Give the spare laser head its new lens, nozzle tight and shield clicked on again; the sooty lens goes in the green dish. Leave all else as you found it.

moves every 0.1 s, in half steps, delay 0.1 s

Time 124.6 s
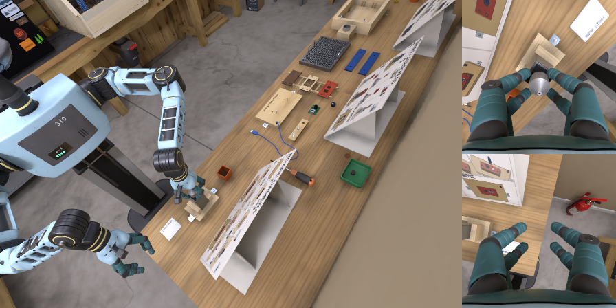C556 R403667276538591483459500409036t519474631i519526631m481526631r481474631e310643275 L430683334500600500400500495024t519520631i519480630m481480631r481520631e421619409

L497498503500366500500e499494498
L497498503499366498500
L498498501499364498500
L497500500500364500500
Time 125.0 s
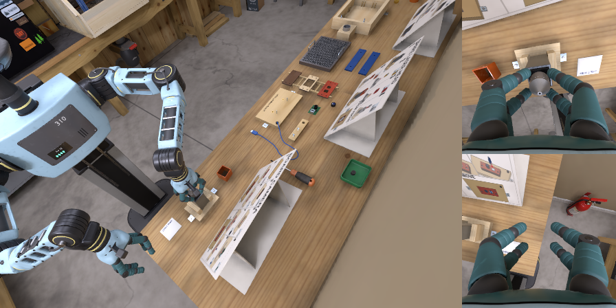C556 R403667276538591483459500409036t519474631i519526631m481526631r481474631e310643275 L430683334500600500426500433023t519520631i519480630m481480631r481519631e421619410

L497500500500364500500
L497500500500366500500
L498498501500366500500
Re503500500 L497498503500366500500e499494496
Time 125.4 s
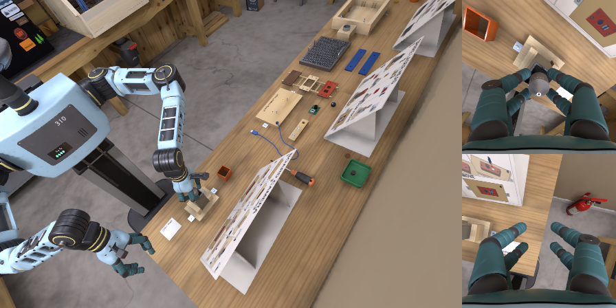C556 R403667276538591483459500409036t519474631i519526631m481526631r481474631e310643275 L430683333500600500506500400023t519520631i519480630m481480631r481519631e421619409

L497498503500366500500
L497498503500366500500
L498498501500366500500
L498498501500366500500
